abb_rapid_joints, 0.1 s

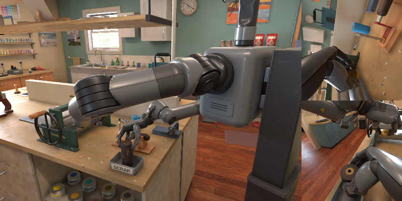R joints 39 11 -75 99 21 -42 81, 374 286 104, -34 59 -73, 86 51 0, 43, tips 17 16 124, 26 75 125, 6 75 125, -14 43 56. L joints 32 84 -59 94 -33 17 61, 612 311 142, 60 10 -79, -29 95 -11, 23, tips 17 -25 124, 25 -65 125, 6 -65 124, -14 -43 56. Torso joints 752. Base. Camera -234 692 529, 71 -64 -29, -67 -74 -1
T_ROB_R: MoveAbsJ [39.3,11.1,-75.3,99.1,20.8,-42.4,80.9], vmax, fine, tool0;
T_ROB_R: g_MoveTo 42.8;
T_ROB_R: Set_thumb [17.4,16.0,123.6];
T_ROB_R: Set_index [26.1,75.4,124.8];
T_ROB_R: Set_middle [5.6,75.2,124.8];
T_ROB_R: Set_ring [-13.6,43.1,56.2];
T_ROB_L: MoveAbsJ [32.2,83.7,-58.9,94.0,-33.1,17.1,61.1], vmax, fine, tool0;
T_ROB_L: g_MoveTo 23.3;
T_ROB_L: Set_thumb [16.6,-24.9,123.8];
T_ROB_L: Set_index [25.1,-64.9,124.8];
T_ROB_L: Set_middle [5.6,-64.6,123.9];
T_ROB_L: Set_ring [-13.6,-43.0,56.0];
Set_torso [751.7];
Set_base [0.0,0.0,0.0];

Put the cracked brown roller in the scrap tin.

T_ROB_R: MoveAbsJ [38.1,10.9,-75.9,97.5,19.8,-40.7,80.5], vmax, fine, tool0;
T_ROB_R: g_MoveTo 28.3;
T_ROB_R: Set_thumb [19.5,34.1,120.5];
T_ROB_R: Set_index [25.2,66.8,123.6];
T_ROB_R: Set_middle [5.6,65.8,122.5];
T_ROB_R: Set_ring [-13.5,43.1,56.1];
T_ROB_L: MoveAbsJ [32.2,83.7,-58.9,94.1,-33.2,17.0,61.1], vmax, fine, tool0;
T_ROB_L: g_MoveTo 8.5;
T_ROB_L: Set_thumb [19.2,-42.8,119.6];
T_ROB_L: Set_index [24.1,-54.6,121.8];
T_ROB_L: Set_middle [5.6,-58.1,122.1];
T_ROB_L: Set_ring [-13.5,-43.0,55.9];
Set_base [0.1,0.0,0.0];
